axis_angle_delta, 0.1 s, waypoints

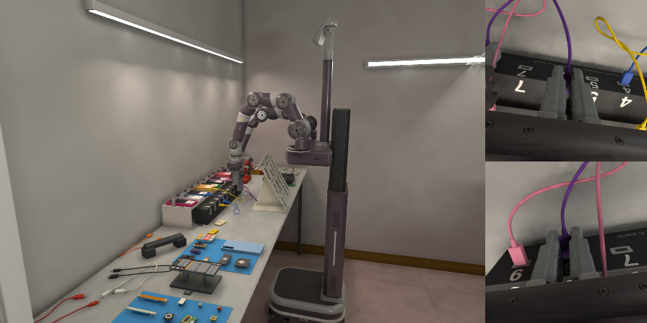R 429 26 854, -6 -1 -100, -1 100 -1, 14. L 412 153 934, 0 0 -100, -1 100 0, 10. Base. Camera -145 1814 1408, 29 -94 -20, -96 -29 -1

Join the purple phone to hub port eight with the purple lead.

right position: 1.5 0.0 0.1; rotation: 0.13 -0.99 -0.07 4.1; gripper: 0.0
left position: 0.4 -0.1 -0.2; rotation: 0.16 0.99 0.00 0.5; gripper: 0.0
base: 0.0 0.0 0.0
